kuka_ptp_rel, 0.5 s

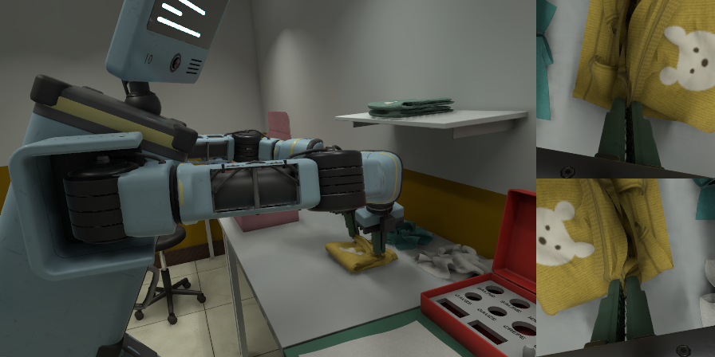R joints 115 8 -104 56 99 -67 -42, 639 -35 48, 8 15 -98, 100 -3 8, 4. L joints 112 16 -99 62 93 -70 -44, 637 88 48, 8 -15 -99, -100 -1 -7, 4. Torso joints 396. Base. Camera 156 -747 466, 26 94 -24, 95 -29 -10

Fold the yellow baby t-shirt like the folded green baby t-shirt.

R: PTP_REL {A1 -0.56, A2 0.56, A3 -0.25, A4 1.30, A5 -0.55, A6 0.45, A7 0.82}
R: GRIP(0.0)
L: PTP_REL {A1 -0.73, A2 0.31, A3 -0.07, A4 0.48, A5 -0.14, A6 0.06, A7 0.18}
L: GRIP(0.0)
